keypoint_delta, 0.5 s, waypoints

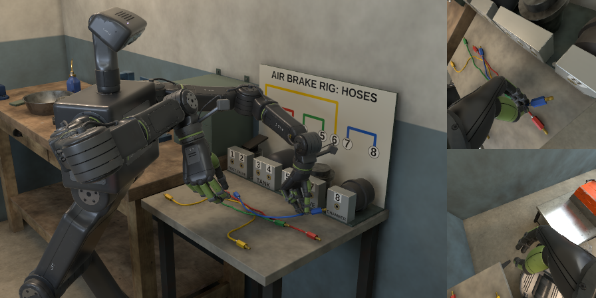R -5 527 1110, 48 82 31, -10 40 -91, 16, tips 15 31 124, 23 62 125, 6 62 126, -10 40 66, -21 39 60. L 240 755 1440, 17 89 -42, 44 -45 -78, 0, tips 16 -37 125, 25 -52 126, 6 -51 126, -10 -43 56, -22 -42 51. Base. Camera 816, 0 36 93, 100 1 0

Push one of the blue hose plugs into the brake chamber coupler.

R500500500501498504500502496t500501500i500500500m500500500r500500500l500500500 L507508491549484503542488494t507452469i491526486m498523484r500500500l501501501 B500500500
